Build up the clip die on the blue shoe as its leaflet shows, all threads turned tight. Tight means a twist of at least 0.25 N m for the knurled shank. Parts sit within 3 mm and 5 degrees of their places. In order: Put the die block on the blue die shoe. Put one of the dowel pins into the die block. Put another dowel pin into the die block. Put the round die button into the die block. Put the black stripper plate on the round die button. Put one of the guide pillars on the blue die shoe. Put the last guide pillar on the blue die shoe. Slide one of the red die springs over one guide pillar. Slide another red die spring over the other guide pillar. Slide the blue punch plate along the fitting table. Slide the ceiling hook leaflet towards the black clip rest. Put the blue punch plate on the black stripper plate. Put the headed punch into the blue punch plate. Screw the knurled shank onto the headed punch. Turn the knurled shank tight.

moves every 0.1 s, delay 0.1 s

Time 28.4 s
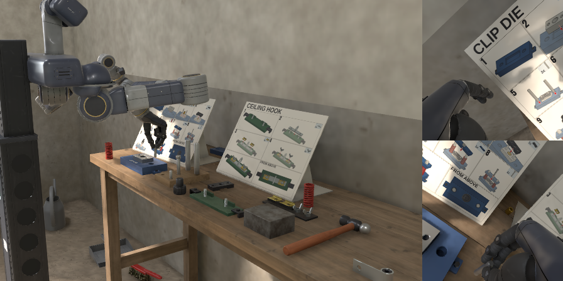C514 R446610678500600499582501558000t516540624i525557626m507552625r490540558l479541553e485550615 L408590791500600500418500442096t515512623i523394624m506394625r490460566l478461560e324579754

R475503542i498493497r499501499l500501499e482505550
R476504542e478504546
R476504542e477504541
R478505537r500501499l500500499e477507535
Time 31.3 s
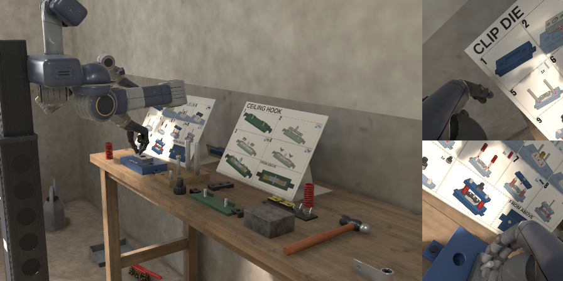C514 R426623711505600505582493557001t515538624i524557626m506552625r490542558l479541553e467559653 L407590791500600500418500442096t515512623i523394624m506394625r490460566l478461560e324579754

Rt500497500i500504500m500505500
R500496498t500492500i500508499m500512500r500499502l500499501
R502486494t500491500i500507500m500515500r500500503l500498503
R506477487500502500500m500509501r500500504l501498503
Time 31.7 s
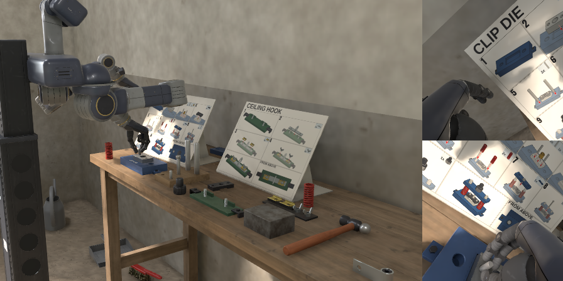C514 R426622711505600505582493557011t515534624i524562625m506558624r490542558l479541553e467558653 L407590791500600500418500442096t515512623i523394624m506394625r490460566l478461560e324579754

R515480475500505501500r500500503l501498503e514488482
R522489462499508501500l500500502e520492474
R525495457499509501500r500500502l500500502e522494469
R525498456499510501500e517484469
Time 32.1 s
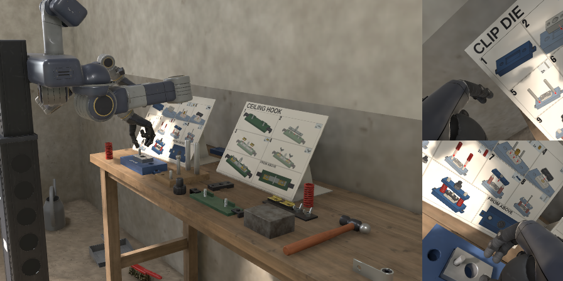C514 R432615701504600504586494552024t515528624i524567625m506567625r490542563l479538557e473554645 L407590791500600500418500442096t515512623i523394624m506394625r490460566l478461560e324579754

R525498456499511501500r500500502l500500502e515480467
R525498457499511501500e512477465
R525498456498511501500r500499501e512480461
R526499456498512501500e513490457
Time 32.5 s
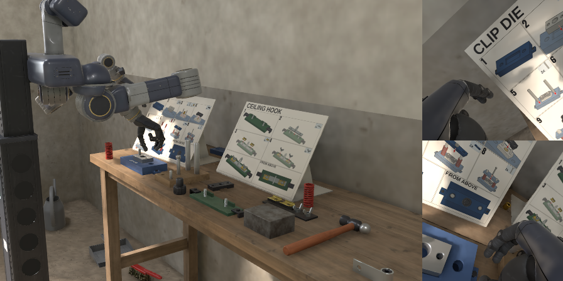C514 R443614682503600503593496537024t515527624i524567625m506567625r490542565l479538559e480546630 L407590791500600500418500442096t515512623i523394624m506394625r490460566l478461560e323579754

R526499456499512501500r500499501e511495453
R525499456499511501500e508495449
R524501457499510501500e505496446
R524504459499509501500e500497445
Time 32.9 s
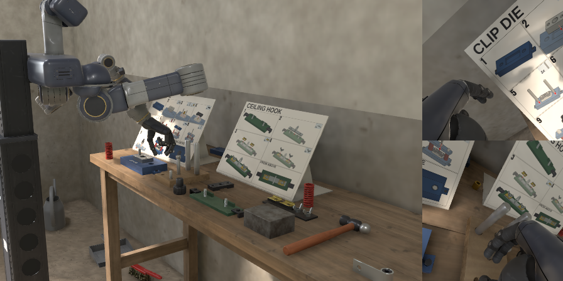C514 R456614660501600501598499519024t515527624i524567625m506567625r490540566l478539559e485542603 L408590791500600500418500442096t515512623i523394624m506394625r490460566l478461560e323579754

R519511467499507501500e498502457
R512516477499505500500e499506475
R506512489500502500500e499505489
hold
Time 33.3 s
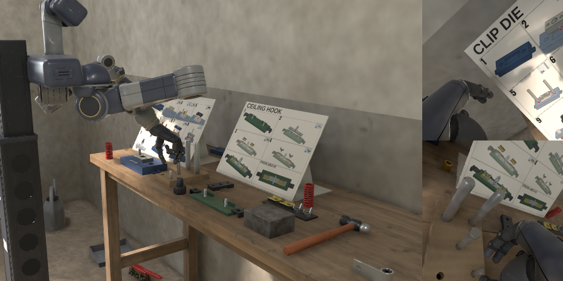C514 R463618649500600500600500510024t515527624i524567625m506567625r490540566l478539559e485543590 L407590790500600500418500442096t515512623i523394624m506394625r490460566l478461560e323579754

R499500499
hold
R500501499
R500510499
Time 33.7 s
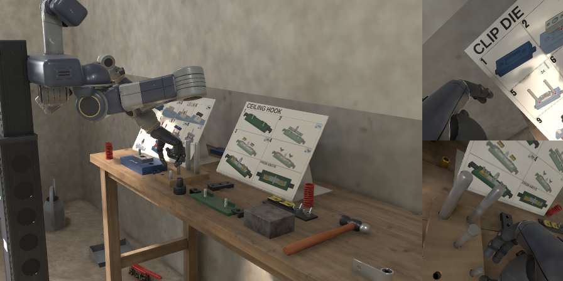C514 R464619648500600500600500510024t515527624i524567625m506567625r490540566l478539559e485544589 L407590791500600500418500442096t515512623i523394624m506394625r490460566l478461560e324579754

R500518499
R500517499
R500511499
R499505499
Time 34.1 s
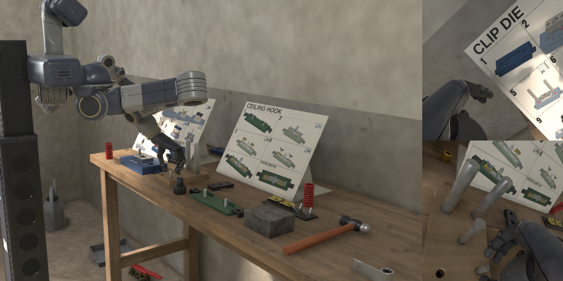C514 R464625648500600500600500510024t515527624i524567625m506567625r490540566l478539559e486548591 L408590791500600500418500442096t515512623i523394624m506394625r490460566l478461560e324579754

hold
R500500499
hold
Rt500503500i500495500m500496500
Rt500504500m500495500
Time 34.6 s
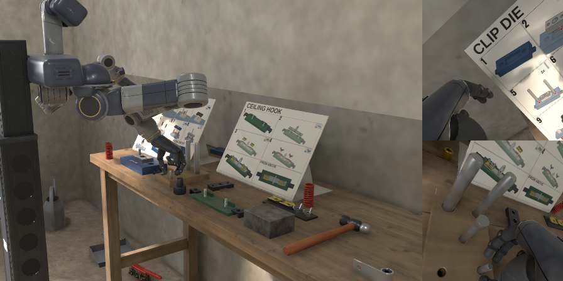C514 R464627648500600500600500510024t515527624i524567625m506567625r490540566l478539559e486549591 L407590791500600500418500442096t515512623i523394624m506394625r490460566l478461560e323579754

Ri500494500m500495500
Rt500503501i500494500m500495500
Rt500503501i499494500m500495500
Rt500504500i499494500m500495500
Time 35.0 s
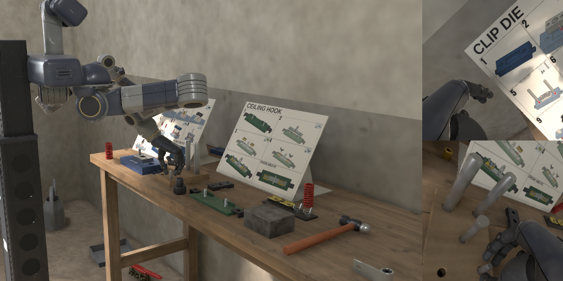C514 R464627648500600500600500510014t515531624i524560626m506561625r490540566l478539559e486549591 L407590791500600500418500442096t515512623i523394624m506394625r490460566l478461560e324579754

Rt500506500i500494500m500495500
Rt500506500i500494500m500495500
Rt500501500i500497500m500495500
Rt500504499i499497499m500499499
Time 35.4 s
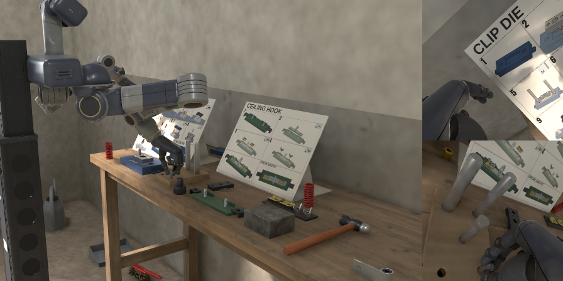C514 R464627648500600500600500510003t515536625i524553626m506555626r490540566l478539559e486549591 L407590791500600500418500442096t515512623i523394624m506394625r490460566l478461560e324579754

Rt500509497i499496498m500498498r500500498l501501498
Rr500500497
R499499499t502511496i500498499m500495498l501500497
R499494499t502511497r500500497l500500498e499494501
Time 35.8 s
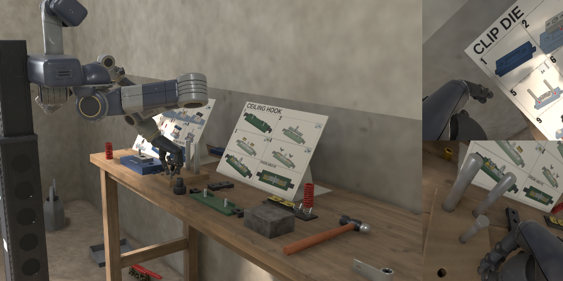C514 R464627648500600500600500510000t514537625i523549625m506554625r490540564l479539558e486549591 L407590791500600500418500442096t515512623i523394624m506394625r490460566l478461560e324579754

R500488499m500494498r500500497l500500498e498490497
R499479500i500501500r500500497l500500498e497485494
R498471502500498500500t502508498m500495498r500500497l500501498e494482494
R492468513500494500500i500502501r499501498l500501498e497486504
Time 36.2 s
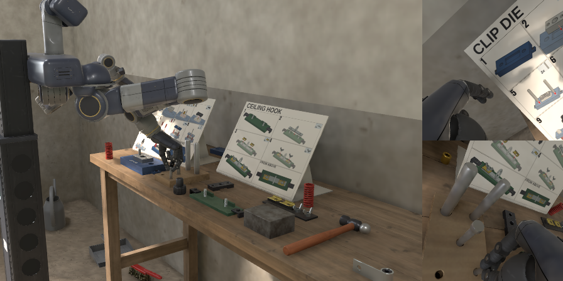C514 R464621648500600500600500510000t515538625i523548625m507555626r491540561l479539555e485545590 L408590791500600500418500442096t515512623i523394624m506394625r490460566l478461560e323579754

R485471525500491500500t502509497e502495520
R480481535500489500500i500501500m499494497r500501499l500501499e503500539
R477493541500488500500t501509497i499498499r500501499l500501499e502502549
R475500543500487500500t500508498r500501498l500501499e498503551
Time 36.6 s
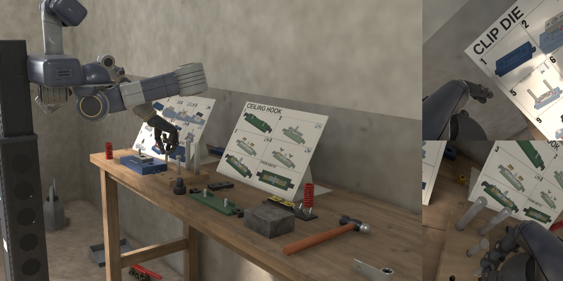C514 R458610658500600500598500522000t516538624i524550626m507555626r490541559l478541553e485541599 L407590790500600500418500442096t515512623i523394624m506394625r490460566l478461560e323579754

R475502543500487500500t500507498i500500499r500501499e495504548
R475502542501487500500e493505543
R475503542501487500500t501509497e491505540
R476504542500487500500t502510497m500493497e489507538
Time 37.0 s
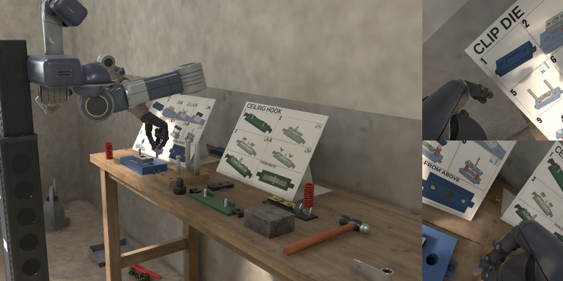C514 R447610678500600499591500541000t515538625i523548625m506554626r490542557l478542552e483543621 L407590791500600500418500442096t515512623i523394624m506394625r490460566l478461560e323579754

R476505540501488500500t502511497e487507535
R480507534501492500500t501510497r500501499e488507529
R485508525501495501500l500500499e489507522
R492505513501497500500
